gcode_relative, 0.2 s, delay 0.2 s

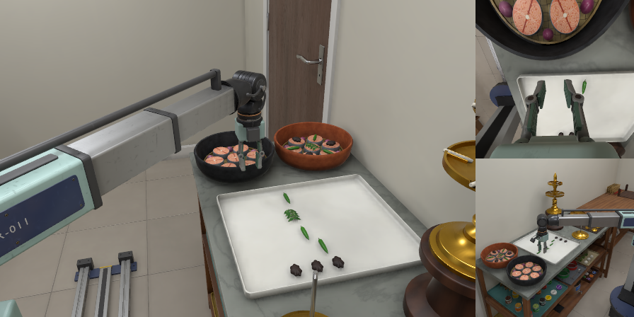R 604 -603 103, 0 0 -100, 1 -100 0, 34. Base. Camera -326 -384 647, 86 -17 -48, -21 -98 -3

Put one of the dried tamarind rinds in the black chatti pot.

G91 G1 X-48.4 Y-2.6 Z-6.5
